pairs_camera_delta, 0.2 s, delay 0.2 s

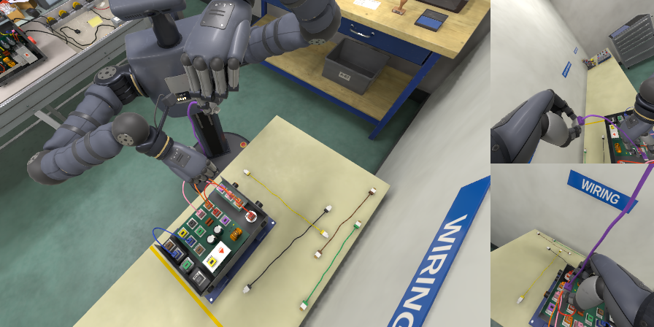R -99 10 628, 29 23 93, 79 49 -37, 11, tips 15 28 125, 15 65 125, 6 43 74, -10 40 66, -21 39 59. L -55 -96 356, -3 68 73, 36 -68 64, 5, tips 15 -32 124, 16 -58 126, 6 -45 62, -10 -43 56, -22 -42 51. Base. Camera 862, -8 -43 -90

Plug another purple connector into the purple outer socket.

R: position x=+1 y=+0 z=+1 rotation rx=+0.3 ry=-0.6 rz=-0.3 grip=-8 thumb thumb_x=+0 thumb_y=+6 thumb_z=+0 index index_x=+0 index_y=-4 index_z=+0 middle middle_x=+0 middle_y=+0 middle_z=-1 ring ring_x=+0 ring_y=+0 ring_z=+0 little little_x=+0 little_y=+0 little_z=+0 | L: position x=+0 y=+0 z=+0 rotation rx=+0.0 ry=+0.0 rz=-0.2 grip=-5 thumb thumb_x=+1 thumb_y=-12 thumb_z=-3 index index_x=+1 index_y=+11 index_z=-4 middle middle_x=+0 middle_y=+0 middle_z=+0 ring ring_x=+0 ring_y=+0 ring_z=+0 little little_x=+0 little_y=+0 little_z=+0 | base forward=+0 left=+0 turn_left=+0.0
